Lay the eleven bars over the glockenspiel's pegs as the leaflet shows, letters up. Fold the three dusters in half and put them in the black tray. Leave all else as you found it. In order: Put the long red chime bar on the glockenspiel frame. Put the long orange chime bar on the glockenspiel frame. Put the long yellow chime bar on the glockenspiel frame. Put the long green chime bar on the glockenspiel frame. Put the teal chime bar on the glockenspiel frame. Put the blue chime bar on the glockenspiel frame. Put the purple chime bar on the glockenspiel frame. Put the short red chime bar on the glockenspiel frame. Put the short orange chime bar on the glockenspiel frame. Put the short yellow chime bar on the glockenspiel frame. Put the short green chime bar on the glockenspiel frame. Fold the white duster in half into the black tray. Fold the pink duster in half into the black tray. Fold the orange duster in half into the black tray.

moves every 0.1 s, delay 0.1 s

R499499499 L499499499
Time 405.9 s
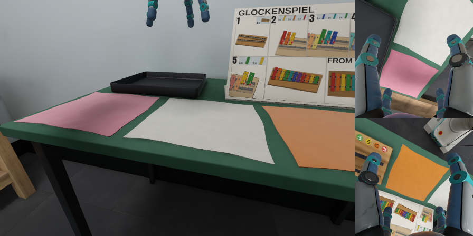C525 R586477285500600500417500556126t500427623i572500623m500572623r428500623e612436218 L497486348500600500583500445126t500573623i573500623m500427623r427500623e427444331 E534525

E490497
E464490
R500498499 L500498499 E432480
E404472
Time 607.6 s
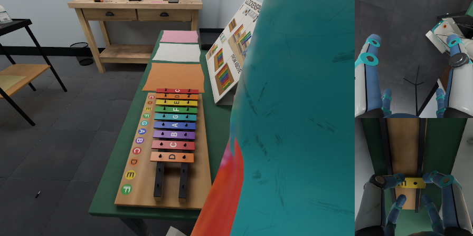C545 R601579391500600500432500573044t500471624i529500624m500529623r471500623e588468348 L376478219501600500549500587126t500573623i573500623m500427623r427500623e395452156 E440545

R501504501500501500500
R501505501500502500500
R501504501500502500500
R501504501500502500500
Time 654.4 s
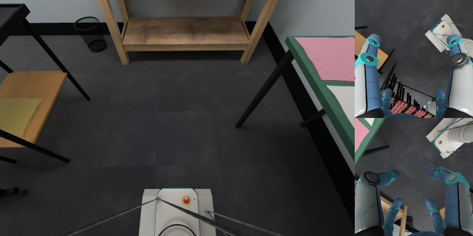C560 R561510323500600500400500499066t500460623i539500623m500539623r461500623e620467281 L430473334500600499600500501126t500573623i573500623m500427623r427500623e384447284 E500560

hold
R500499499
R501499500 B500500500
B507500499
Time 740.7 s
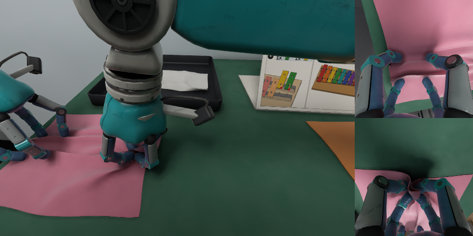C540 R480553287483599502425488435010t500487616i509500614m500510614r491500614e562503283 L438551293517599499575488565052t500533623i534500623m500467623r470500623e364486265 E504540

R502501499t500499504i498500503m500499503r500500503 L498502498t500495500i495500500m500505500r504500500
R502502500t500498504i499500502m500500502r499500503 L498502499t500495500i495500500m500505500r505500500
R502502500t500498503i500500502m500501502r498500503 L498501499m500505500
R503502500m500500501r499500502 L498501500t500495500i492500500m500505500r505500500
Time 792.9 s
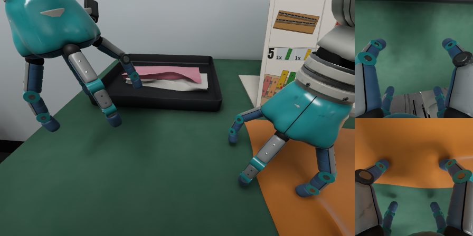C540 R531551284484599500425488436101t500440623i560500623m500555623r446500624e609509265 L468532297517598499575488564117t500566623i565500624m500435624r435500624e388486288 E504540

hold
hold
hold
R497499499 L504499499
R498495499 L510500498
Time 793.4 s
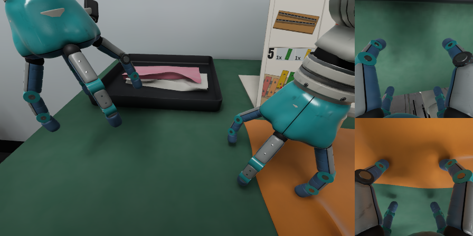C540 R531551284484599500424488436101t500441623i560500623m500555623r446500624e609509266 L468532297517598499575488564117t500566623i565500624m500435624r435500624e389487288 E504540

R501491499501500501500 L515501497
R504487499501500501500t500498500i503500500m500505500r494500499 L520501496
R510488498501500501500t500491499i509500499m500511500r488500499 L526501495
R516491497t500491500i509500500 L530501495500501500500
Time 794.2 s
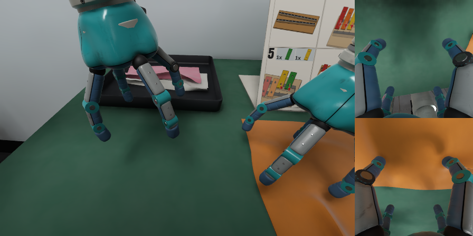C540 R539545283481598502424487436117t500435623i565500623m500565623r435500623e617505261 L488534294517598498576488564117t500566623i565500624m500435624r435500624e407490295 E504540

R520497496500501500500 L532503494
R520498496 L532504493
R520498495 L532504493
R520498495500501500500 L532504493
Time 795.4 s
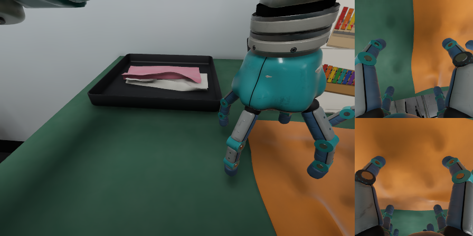C540 R565544278482598502422487438117t500434623i565500623m500565623r434500623e637492240 L530541285517599497578489562117t500566623i565500624m500435624r435500624e449493294 E504540

R516505496 L525509494
R513506497 L520509495
R509505498 L514508497
R506503499 L510506498
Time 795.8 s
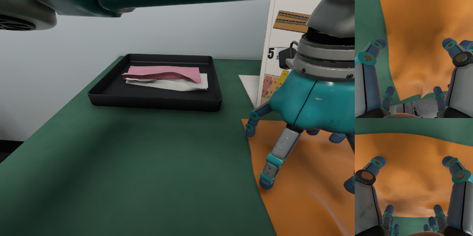C540 R572547277482598502422487439117t500434623i565500623m500565623r434500623e641488234 L541545283517598497578488561117t500566623i565500624m500435624r435500624e460494290 E504540

hold
hold
L500499500
hold
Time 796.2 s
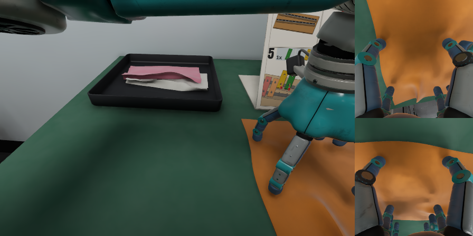C540 R574548277482598502422487439117t500434623i565500623m500565623r434500623e641487232 L544547283518598498578487561117t500566623i565500624m500435624r435500624e462494289 E504540

R500499499
R501500500500501500500 L501501498
R502501501500503500500 L502503498
R502501501500504500500 L502504499500499500500
R502501501500504499500 L502503499
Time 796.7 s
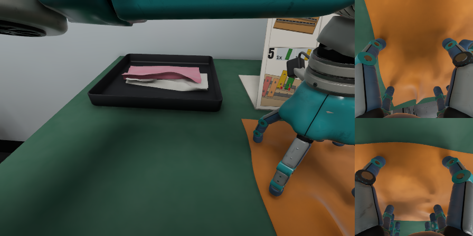C540 R574549277482598503420487441117t500434623i565500623m500565623r434500623e641488232 L544548283518598498578487561117t500566623i565500624m500435624r435500624e463495288 E504540

hold
R500500499500501500500 L500500499
R500499499
L500499499
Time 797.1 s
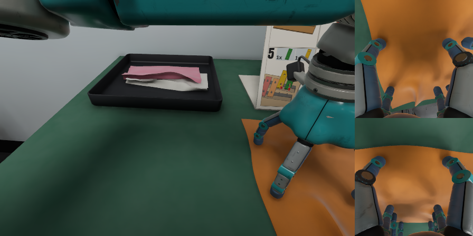C540 R574550278482598503418487444117t500434623i565500623m500565623r434500623e641488232 L545549282518598498578487561117t500566623i565500624m500435624r435500624e463495288 E504540

hold
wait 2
R499501500 L500500499
R499502500 L500502499
R500502499 L500502500
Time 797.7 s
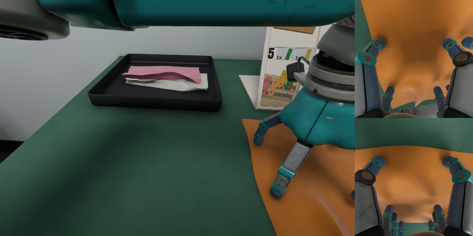C540 R574550278482598503418487444117t500434623i565500623m500565623r434500623e641489232 L545550282518598498578487561117t500566623i565500624m500435624r435500624e463495288 E504540

R500501499 L500502500
R500501500
R499502500 Li501500500m500499500
L500502500500500500500
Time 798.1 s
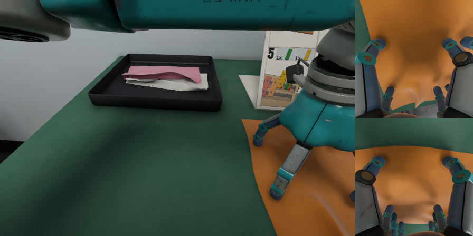C540 R574551278482598503418487444117t500434623i566500623m500565623r434500623e641489232 L545550282517598498578488561117t500566623i565500624m500435623r435500624e464496288 E504540

hold
Li501500499m500499499
Rt500500499
L500501500m500498499
hold
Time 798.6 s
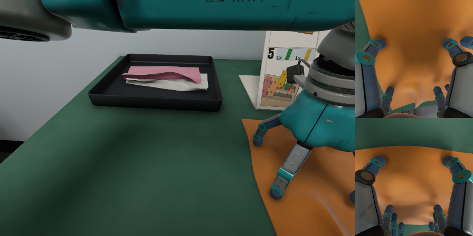C540 R574551278483599503418488444117t500434623i566500623m500565623r434500623e641489233 L545551282517599498578488561117t500566623i565500623m500435623r435500624e464495288 E504540

R500502499t500505501i493500501m500493501r507500501 L500501500t500497500i496500501m500504501r503500500
R501502499t500515503i479500503m500479503r521500503 L499502500t500490501i485500502m500515502r513500502
Rt500524502i465500501m500466501r534500501 L498502500t500497500i497500501m500503501r501500500
R501502499t500526501i462500499m500466498r534500498 L498502500t500493501i486500502m500514502r510500501
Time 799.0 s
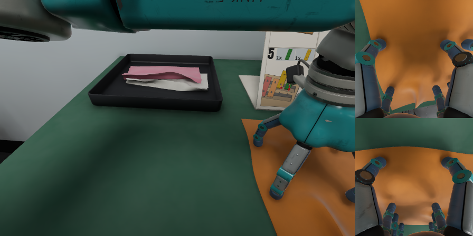C540 R575551278484599503418488444095t500441624i559500624m500549626r451500625e641489233 L544551282517599498578488561108t500559624i562500623m500438623r442500625e464496288 E504540

R501502499t500524499i465500497m500475496r525500496 L498502501t500502499i497500500m500503500r499500498
Rt500521495i472500493m500483493r517500493 Lt500499500i496500500m500504500r500500499
R500501498t500513496i489500495m500494496r506500496 L498502500t500500499i496500500m500505500r500500499
R501501498t500497500i509500501m500511501r490500501 L497502500t500497499i496500500
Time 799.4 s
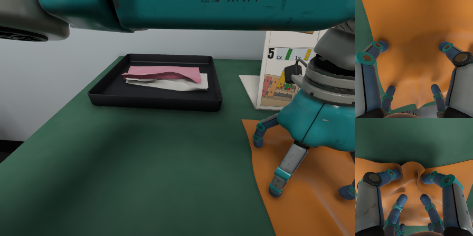C540 R575551277483598503418488444045t500466622i525500620m500524620r476500620e641489232 L544551283517599498578488561107t500559624i560500623m500439623r443500624e463495288 E504540

R502499499t500485502i523500504m500523504r477500504 L497502500t500495500i490500501m500510501r509500500
R502499500t500479502i529500504m500529503r471500503 L497502500t500498500i496500501m500504501r502500500
R503500500t500493501i510500501m500510501r490500501 L497502500t500497500i494500500m500506500r504500499
Rt500489500i514500500m500510500r490500500 L497503500i495500500m500506500r501500500
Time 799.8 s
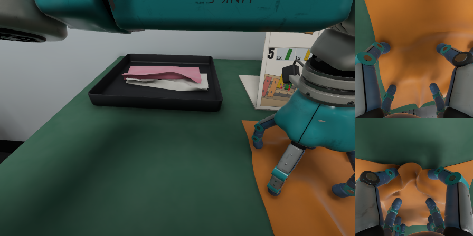C540 R576551277482598503418487444079t500455623i541500623m500547623r453500623e642488231 L543551283517599498578488561099t500555623i557500623m500443623r447500623e462496288 E504540

R503501499t500494500i511500500m500502500r498500500 L497503501t500498500i495500500r504500500
R504501499t500492500i512500500m500503500 Lt500498500i494500500m500506500
R504502499t500497500i509500500m500499500r501500500 L497502501t500497500i494500501m500507501r505500500
Rt500499500i501500500 Lt500497500i493500501
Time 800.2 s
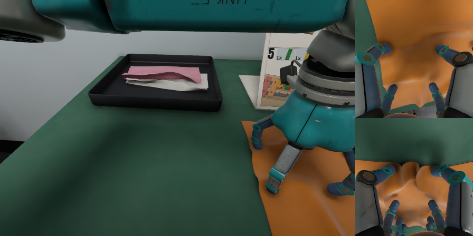C540 R577551277482598503418487444083t500452623i545500623m500548623r452500623e642487230 L542551283517599498578488561094t500553623i554500622m500446622r450500623e462496289 E504540

R504503498t500509500i487500499m500487499r513500499 L498502500t500496500i494500501m500507501r505500500
Rt500517498i475500495m500476496r524500496 L498503500i494500500
R504502498t500524495i467500490m500467491r533500491 L497503501t500492500r505500500
R502502498t500523495i473500491m500474492r526500492 Lt500497500
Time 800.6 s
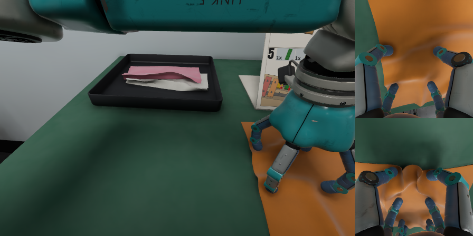C540 R578551277483598504418488444061t500460623i530500621m500534622r466500622e642487230 L542551283517599498578488561087t500549623i551500623m500449623r455500623e461496289 E504540

R501501499i486500497m500487496r513500496 L497502501t500492500i489500500m500511500r505500500
R501500499t500506501i497500503m500498502r502500502 L497502501t500496500i488500500m500512500r511500499
R502500499t500500502i503500505m500504504r496500504 L497502501t500498500i497500501m500503500r503500500
Rt500493504i512500506m500511505r489500505 L497502501t500495500i495500500m500505500r503500500
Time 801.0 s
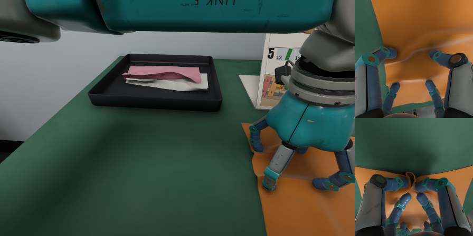C540 R579552277482598503418487444025t500479620i513500618m500517619r483500618e643486229 L541551283517599497578488562074t500542623i543500623m500455623r463500623e460496289 E504540

R502500500t500488503i519500505m500515504r485500504 Li495500500m500510500r502500500
R502500500t500487503i520500504m500516504r484500504 L497502501t500495500m500505500
R503500500t500489503i513500502m500509502r491500502 L497502501t500495500i495500501m500512501r504500500
R503501499t500490503i511500502 L498502501t500495500i496500500m500505500
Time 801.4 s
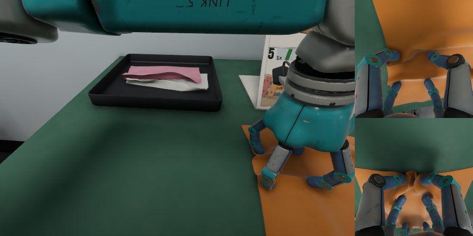C540 R579552277482598504418487444045t500473621i526500621m500531623r469500623e643486228 L540551283517598497578488561065t500537623i539500623m500459623r465500623e459496290 E504540

R503502499t500496502i503500502m500498500r502500500 L498502502t500495500i495500500m500511500r505500500
R504503499t500503500i493500499m500490497r510500497 L498502502t500496500i495500500m500499500
Rt500510497i483500494m500480493r520500493 L498502502t500495500r505500500
R504503499t500517493i474500488m500472487r528500487 L498502501i496500500
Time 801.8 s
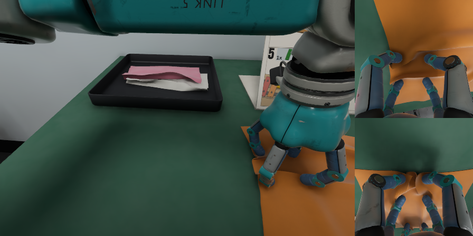C540 R580552277482598504418488444041t500474622i525500622m500528622r472500622e643485228 L539551283517598497578488561055t500531623i534500623m500463623r469500623e458497290 E504540

R503502498t500517493i476500488m500476489r524500489 Lt500495500i496500501r505500500
R502501498t500513495i483500492m500484493r516500493 L497502500i496500500
R502501499t500509497m500488496r508500498 L497502500t500495500i496500500r505500500
R502501499i488500495m500489496r504500500 L497502500i495500500
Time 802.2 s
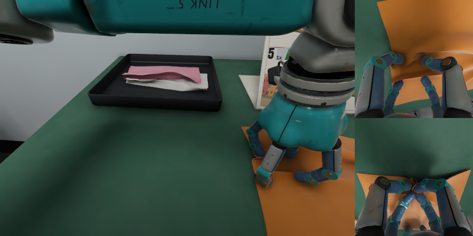C540 R581553276482598504418487444012t500486618i510500616m500511616r495500613e643485227 L538551283517598498578488562050t500526623i531500623m500463622r473500623e457497290 E504540

R503502499t500510496i486500493m500486494r506500498 L497502501t500495500i490500500r505500500
Ri485500493m500485493r507500497 L497503501i496500500
R503503499t500511495i484500491m500484492r508500496 L496503501t500495500i495500500r505500500
R504503499t500512494i483500490m500484491r509500495 Lt500497500i495500500r505500500
